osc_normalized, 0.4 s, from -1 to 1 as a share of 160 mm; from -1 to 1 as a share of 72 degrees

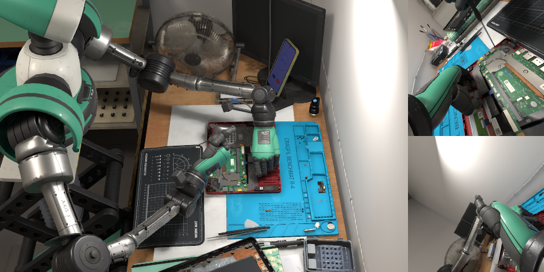R 433 -32 216, -5 94 34, 99 0 13, 0, tips 54 100 77, 23 46 56, 5 45 53, -12 42 47, -29 40 43. L 555 -10 10, 0 1 -100, 6 100 1, 1, tips 18 -35 106, 18 -59 108, 7 -43 74, -10 -40 65, -21 -39 59. Base. Camera 439 -1183 1246, -2 73 -68, 100 -3 -6

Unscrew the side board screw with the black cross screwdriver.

[-0.087, -0.027, 0.000, 0.001, -0.005, 0.227, 1.00, 0.000, 0.000, 0.000, 0.000, 0.000, 0.000, 0.000, 0.000, 0.000, 0.000, 0.000, 0.000, 0.000, 0.000, 0.000, 0.000, 0.000, 0.000, 0.000, 0.000, 0.000, 0.95, 0.000, 0.000, 0.000, 0.000, 0.006, -0.001, 0.000, 0.000, 0.000, 0.000, 0.000, 0.000, 0.000, 0.000, 0.000, 0.000, 0.000, 0.000]
